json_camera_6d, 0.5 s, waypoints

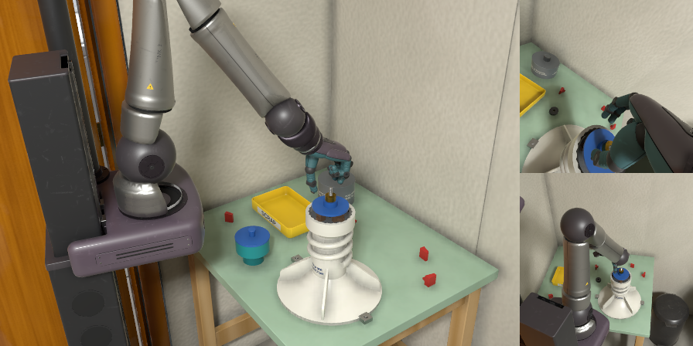R 147 20 1306, 6 84 55, 84 -34 43, 52, tips 15 13 124, 24 80 125, 6 80 125, -10 40 66, -21 39 60. Base. Camera 1577, -4 -87 -48
{"arm": {"position": [0.147, 0.020, 1.306], "rotation": [-0.544, -0.432, 0.720, 0.837, -0.338, 0.430], "gripper": 0.052, "thumb": [0.015, 0.013, 0.124], "index": [0.024, 0.080, 0.125], "middle": [0.006, 0.080, 0.125], "ring": [-0.010, 0.040, 0.066], "little": [-0.021, 0.039, 0.060]}, "base": [0.000, 0.000, 0.000]}

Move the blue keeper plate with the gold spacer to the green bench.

{"arm": {"position": [0.156, 0.055, 1.293], "rotation": [-0.541, -0.385, 0.748, 0.840, -0.295, 0.456], "gripper": 0.052, "thumb": [0.015, 0.013, 0.124], "index": [0.024, 0.080, 0.125], "middle": [0.006, 0.081, 0.125], "ring": [-0.010, 0.040, 0.065], "little": [-0.021, 0.039, 0.060]}, "base": [0.000, 0.000, 0.000]}
